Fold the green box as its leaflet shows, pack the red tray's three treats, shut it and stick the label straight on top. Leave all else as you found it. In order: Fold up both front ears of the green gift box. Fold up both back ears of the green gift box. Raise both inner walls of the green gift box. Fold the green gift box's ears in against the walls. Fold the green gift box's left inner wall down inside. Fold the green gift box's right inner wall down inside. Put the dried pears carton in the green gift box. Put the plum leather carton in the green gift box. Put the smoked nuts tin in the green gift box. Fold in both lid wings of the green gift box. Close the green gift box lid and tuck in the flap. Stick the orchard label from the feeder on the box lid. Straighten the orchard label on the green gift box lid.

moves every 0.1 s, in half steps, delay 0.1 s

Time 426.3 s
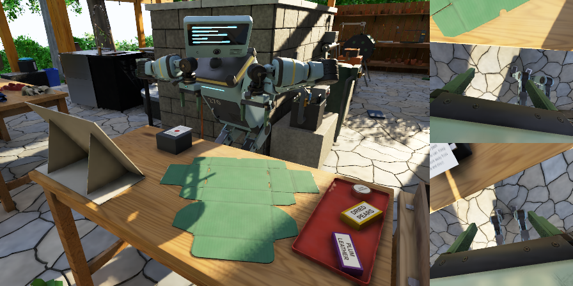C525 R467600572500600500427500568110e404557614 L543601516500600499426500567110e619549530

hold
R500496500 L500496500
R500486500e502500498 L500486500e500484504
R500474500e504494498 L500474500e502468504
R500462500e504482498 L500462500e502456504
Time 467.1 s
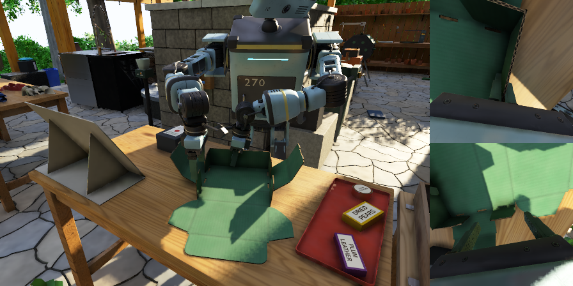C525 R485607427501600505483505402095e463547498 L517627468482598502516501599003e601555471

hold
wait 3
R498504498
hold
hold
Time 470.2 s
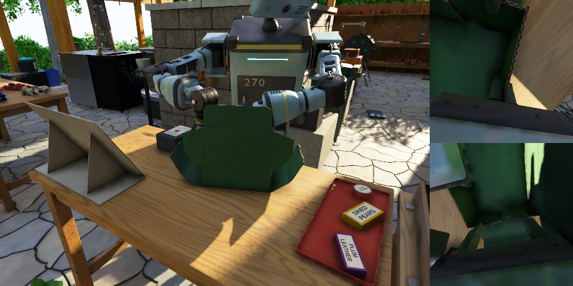C525 R490611455500600503484503401082e442550513 L517628468482598501516501599003e601556471

R498516496500500500500
R498518494500500500500
R498522494498500500500
hold
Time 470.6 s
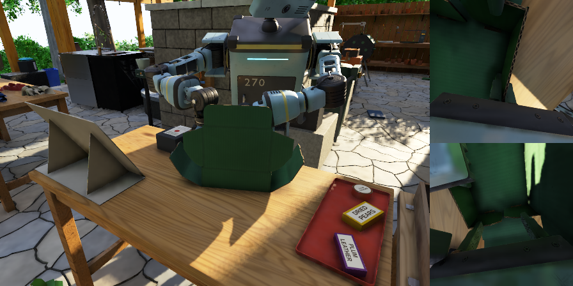C525 R490612455500600501484501401081e442551513 L517628468482598502516501599003e601556471

R498524496498500500500
hold
hold
L502510500
L502496500500500498537
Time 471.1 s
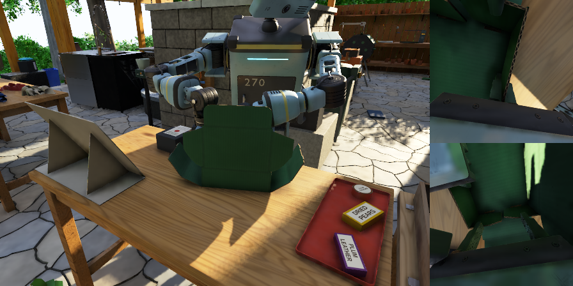C525 R490612455501600501484501401081e442551514 L517628468482598502516500599003e601556471

L502492500
hold
hold
hold
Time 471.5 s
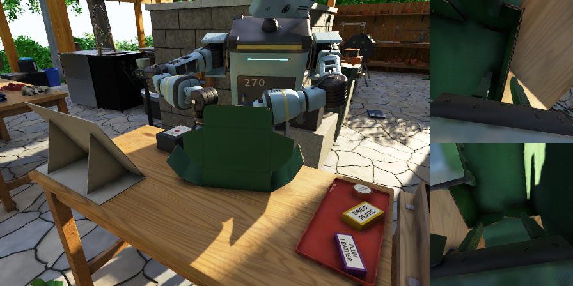C525 R490612455501600501484501401081e442551514 L517627468483598502516500599040e601555471

hold
L498496498
L498470498
L500438496
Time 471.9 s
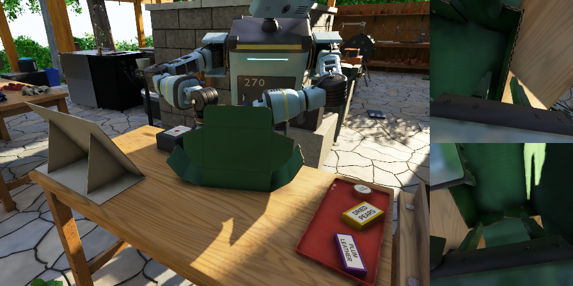C525 R490612455501600501484501401081e442551514 L517626468483598502516500599040e601555471

L502410494e511446486
L508400494500496500500e517438487
L525408485502484506500e543450484
L547426472506466512500
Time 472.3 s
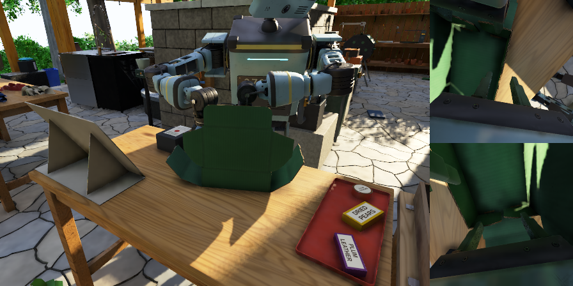C525 R490612455501600501484501401081e442551514 L518606468482598501513501599040e604545468

L572450459507450516500
L582464449509442518500
L588476445509438520500
L590478445509436520500e624500515
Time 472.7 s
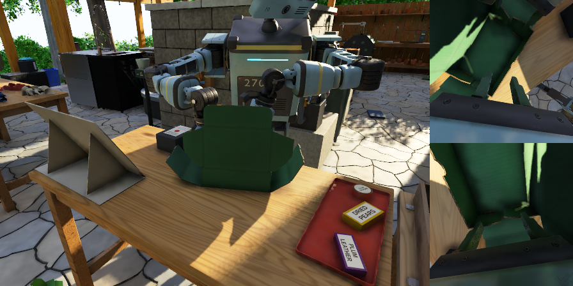C525 R490612455501600501484501401081e442551514 L534595459469595497475495597040e625540466

L592478446509436522500e619498525
L592478444509436522500e613500532
L592488444509436520500e605508538
L592496446509438520500e596512544
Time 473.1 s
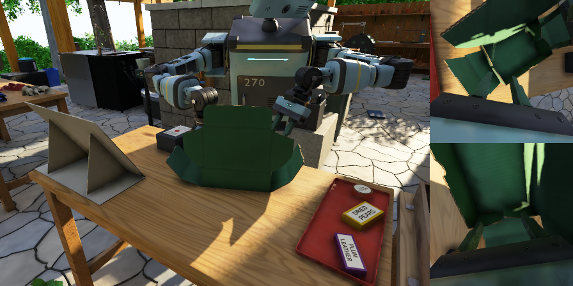C525 R490612455501600501484501401081e442551514 L555589447458589484435482574040e651541470

L594512448509438520500e588516547
L594522446507436520500e580518551
L594530448507436520500e572520553
L586534451507442520500e558518548
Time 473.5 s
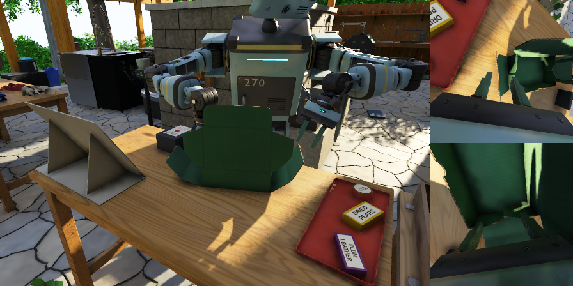C525 R490612455501600501484501401081e442551514 L576592436455583468413467535040e670544481

L549556472507464520500e537528535
L506572488505488522500e515538521
L476576499505498526500e502544512
L460570504507500532500e494546508
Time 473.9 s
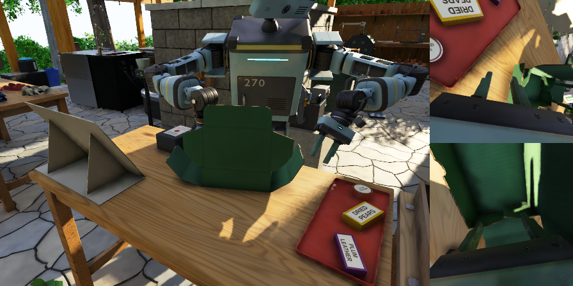C525 R490612455501600501484501401081e442551514 L584604432450577462414451514040e679550489

L440552508507500538500e484546501
L426534511506500540500
L416504511507500536500
L416480511505500526500
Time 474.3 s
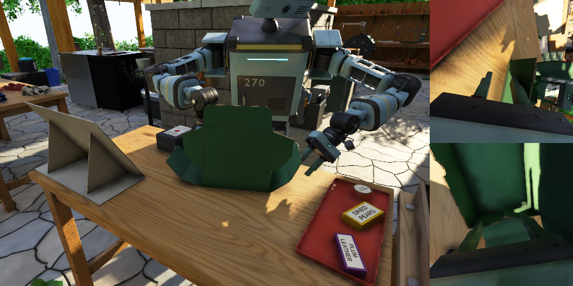C525 R490612455501600501484501401081e442551514 L571614434430562465431428511040e675560489

L418470511501500516500
L422472511
L426478511500500500500
L432488509498500490500e441508468
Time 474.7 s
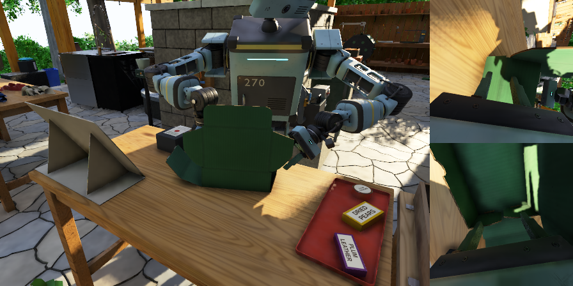C525 R490612455501600501484501401081e442551514 L553607437424555466439422510039e667567486

L452500506495500464500e434486455
L474508501490502440500e422466447
L486516499489502428500e408456446
L488522498489500428503e394454450
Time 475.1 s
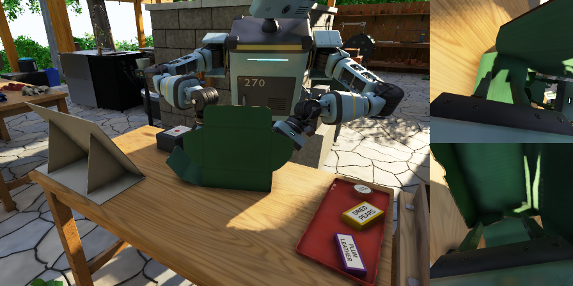C525 R490612455500600501484501401081e442551514 L545607438444574462418445513040e653565477

L490526498489500432500e389462462
L490532498490500438505e393472476
L492538498492500450500e408484488
L496544498493500462500
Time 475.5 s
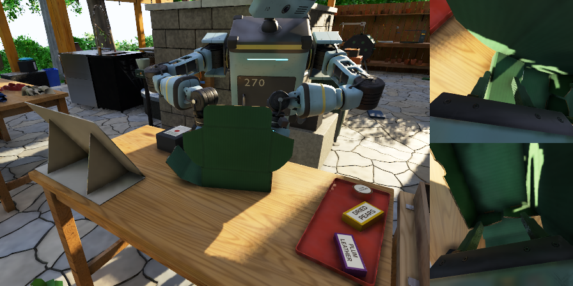C525 R490612455501600501484501401081e442551514 L543611438484588456402490515048e630557469

L502546496497502472497
L508542494499502480490
L512536494499500486500
L508532498500500490490
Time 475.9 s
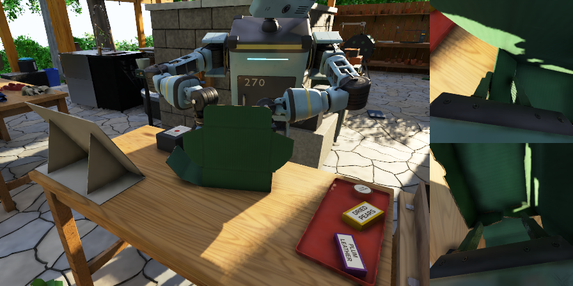C525 R490612455500600501484501401081e442551514 L545618438502588453402510515040e619557468

L508524496502500496489
L508524498502502502490
L508522498504500506490
L508520498504500510490
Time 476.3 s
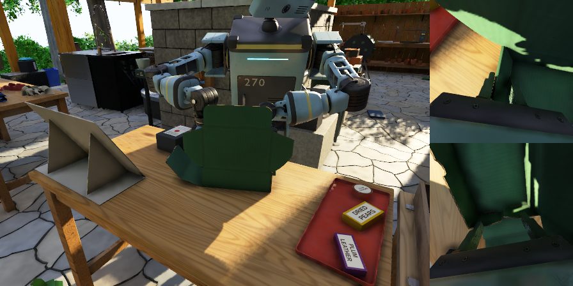C525 R490612455500600501484501401081e442551514 L546621437502588452402511516027e620558469

L504516498506500512490
L502514500506500512490
L502512500504500508490
L502512500
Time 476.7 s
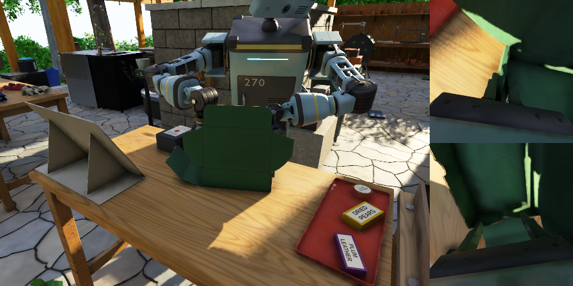C525 R490612455501600501484501401081e442551514 L547622437493588454401500516016e625560469

L500518500
L500528500e496506500
L500538500502500498495e496510502
L498540500504502500504
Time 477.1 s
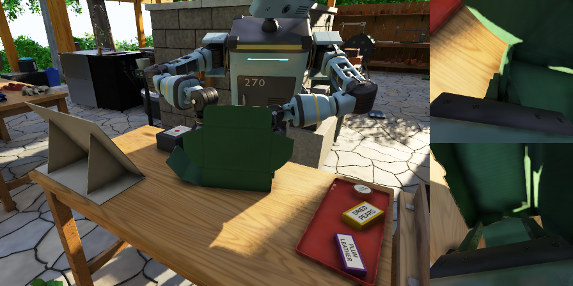C525 R490612455500600501484501401081e442551514 L547624437493588453401500515013e626560469

L498540500504502500500
L498540500
L496540500
hold
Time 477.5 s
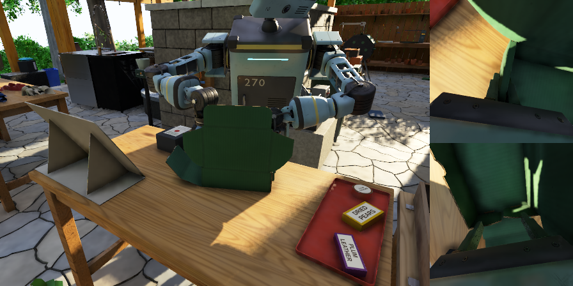C525 R490612455500600500484501401081e442551513 L547626438494589455401501515012e625562470

hold
hold
L496538498
L496542498
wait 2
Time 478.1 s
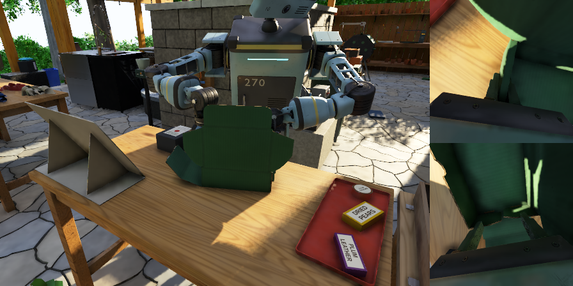C525 R490612455500600500484501401080e442551513 L547626438494589456401501515012e625562470

L496546498
L496550498
L496550496
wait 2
L498518496
L500494496496502502490e510492498
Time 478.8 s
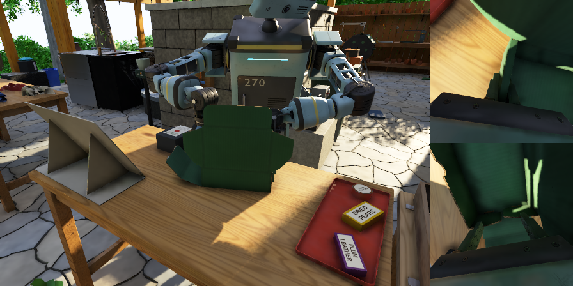C525 R490612455500600500484501401080e442551513 L547627438494590456401501515012e625562470

L498488496
L496490496496502502494
L496496496496502504495
L496498496496502504495
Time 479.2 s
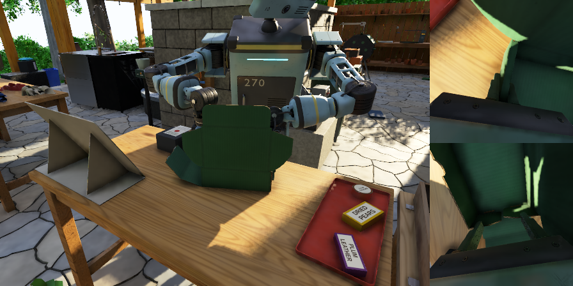C525 R490612455500600501484501401081e442551514 L548625438495590456401502515009e625561469

L496498498496502504495
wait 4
L496506496
L496510496496502504505
L496514498
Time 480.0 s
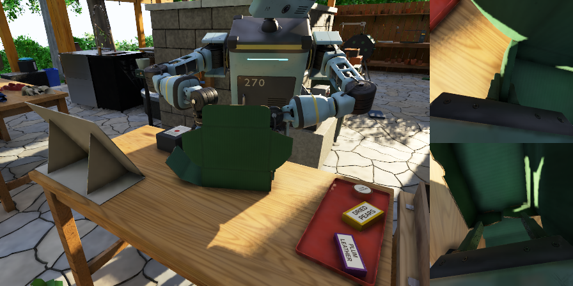C525 R490612455500600501484501401081e442551514 L548625438494590456401501515009e625561470

L496516498
L496524498498500502500
L498530498
L498532498
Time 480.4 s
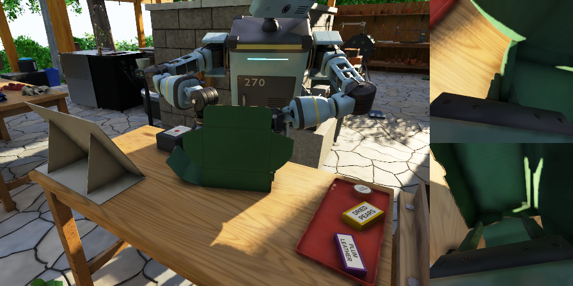C525 R490612455500600500484500401081e442551514 L548626438494589455401501515009e626562470

hold
hold
hold
hold
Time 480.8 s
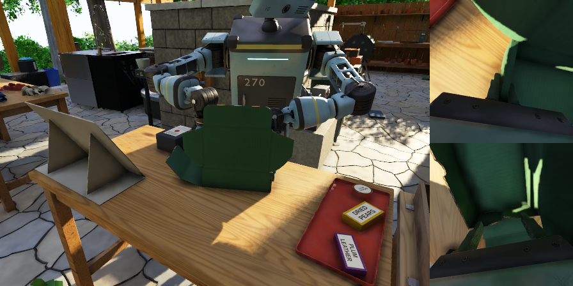C525 R490612455500600500484501401080e442551513 L548626437494589455401501515009e625562470

hold
L496534498
L496538498
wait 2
R498490498500500500460 L498526498
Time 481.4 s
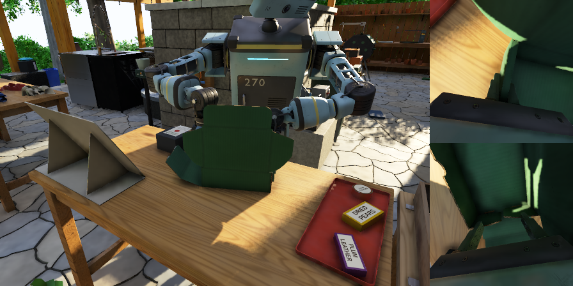C525 R490612455500600500484500401080e442551513 L548626437494589455401501515009e625562470

R494456498500502500500 L498518498
R480434499496516494500 L498516498
R468438507495534486500e461472537
R457454512495550478500
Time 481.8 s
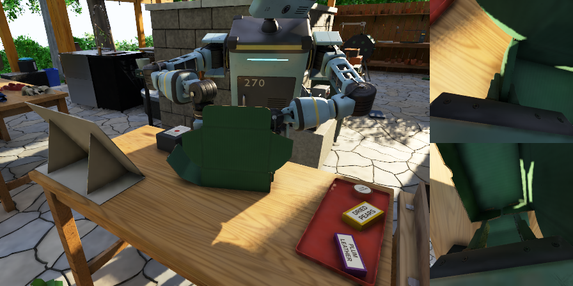C525 R489604455502600500479500402047e439548515 L547626437493589456401500516009e626562470

R454466510495560474500
R450478508495564472500
R446484506495564472500
R442492504495564472500
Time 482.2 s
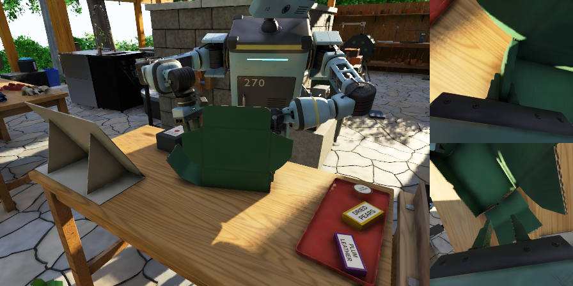C525 R479595458518598491441503419040e429546528 L547626437493589456401500516009e626562470

R442498498495564474500
R440508494495564474500e471496565
R438514490495564472500
R436518488493564472500
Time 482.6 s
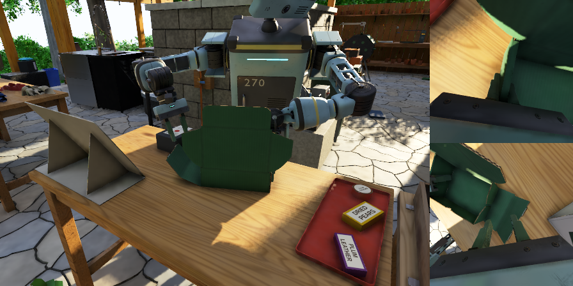C525 R467594458529592475412516456040e422546543 L547626437493589456401500516009e626562470

R437520486493564474500
R435522485495564474500
R441524486495560472500
R466548491495536474500
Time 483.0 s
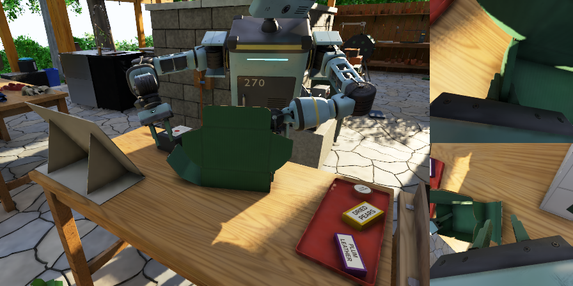C525 R453598456530584456406534500040e418547554 L547626437493589456401500516009e626562470

R496572496497512476500
R524576495497502474500
R546564492495500468500
R568540489493500462500e511534486
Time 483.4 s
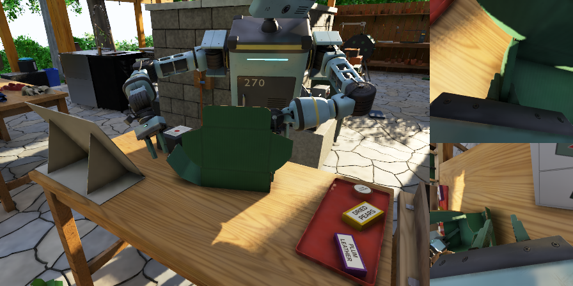C525 R451610454538576448416552514040e419552557 L547626437493589456401500516009e626562470

R587518485494500460500e513534484
R589492483493500466500e511526486
R587478487495498474500
R583470487499498484500
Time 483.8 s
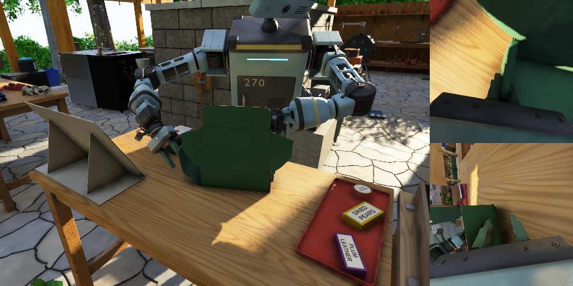C525 R467614451557560444433574511040e421559554 L547626437493589456401500516009e626562470

R581472487
R577478487500500502500
R568486489502500508500
R546498492505498526500e506464454
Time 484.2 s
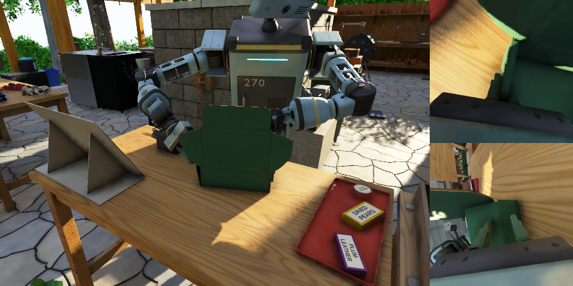C525 R484608449561556444438578510040e423559548 L547626437493589456401500516009e626562470

R520506495506498542500e508456452
R510510498508500550500
R510516498512500560500
R510522496513500569503
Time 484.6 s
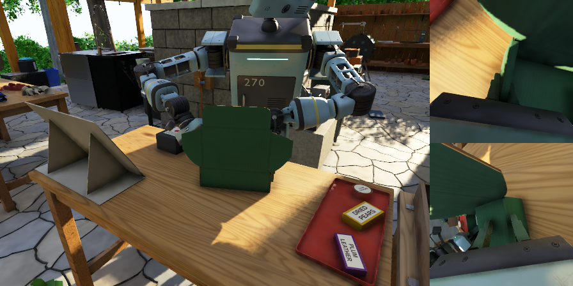C525 R490608448544572447420558513041e424552539 L547626437493589456401500516009e626562470

R510526496511500566500
R508530496510500560504e551494422
R506540498508500548500e549500434
R500542498507500536497
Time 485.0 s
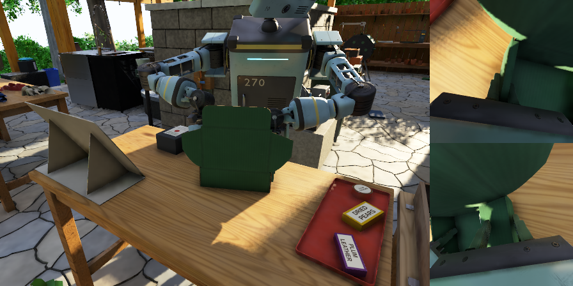C525 R493612447504588453402513516048e434550523 L547626437493589456401500516009e626562470

R496544500507500526500
R492540500505500518491
R490536502505498514500
R494532504504498508490
